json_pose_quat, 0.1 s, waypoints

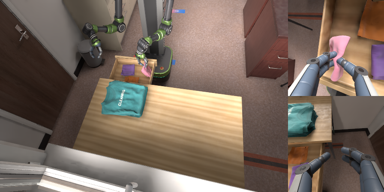R 565 -379 921, 70 -1 -72, 1 -100 2, 27, tips 0 -23 146, 12 21 146, -12 22 147. L 509 39 781, 20 29 -94, 6 -96 -28, 0, tips 0 7 146, 12 -6 148, -12 -6 147. Base. Camera 1397 365 2022, -41 -19 -89, -20 97 -11
{"right": {"position": [0.565, -0.379, 0.921], "rotation": [0.008, 0.927, 0.009, 0.376], "gripper": 0.027, "thumb": [0.000, -0.023, 0.146], "index": [0.012, 0.021, 0.146], "middle": [-0.012, 0.022, 0.147]}, "left": {"position": [0.509, 0.039, 0.781], "rotation": [0.144, -0.984, -0.018, -0.104], "gripper": 0.000, "thumb": [0.000, 0.007, 0.146], "index": [0.012, -0.006, 0.148], "middle": [-0.012, -0.006, 0.147]}, "base": [0.000, 0.000, 0.000]}

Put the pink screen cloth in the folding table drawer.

{"right": {"position": [0.564, -0.378, 0.922], "rotation": [0.007, 0.926, 0.009, 0.377], "gripper": 0.028, "index": [0.012, 0.022, 0.146], "middle": [-0.012, 0.023, 0.147]}, "left": {"position": [0.509, 0.014, 0.761], "rotation": [0.162, -0.981, -0.016, -0.105], "thumb": [0.000, -0.010, 0.137], "index": [0.012, 0.009, 0.140], "middle": [-0.012, 0.008, 0.141]}, "base": [0.000, -0.001, 0.000]}
